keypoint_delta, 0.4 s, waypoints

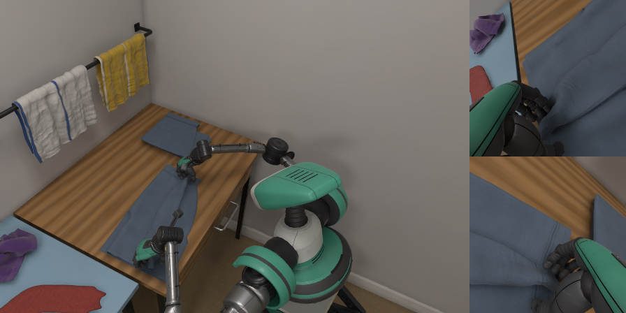R -111 1081 1015, 12 99 -6, -80 13 58, 45, tips 15 17 124, 21 77 125, 4 77 125, -13 77 122, -27 79 109. L -185 1076 615, 14 99 -3, 96 -15 -25, 45, tips 15 -17 124, 21 -77 126, 4 -77 125, -13 -77 121, -28 -79 109. Base. Camera 1952, 6 67 74, 100 -9 0

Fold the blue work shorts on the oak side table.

R568503468499501502506500497t500500500i500499500m500500500r500500500l500500500 L566504466546475486544503487t500501500i500500499m500499500r501501500l500500500
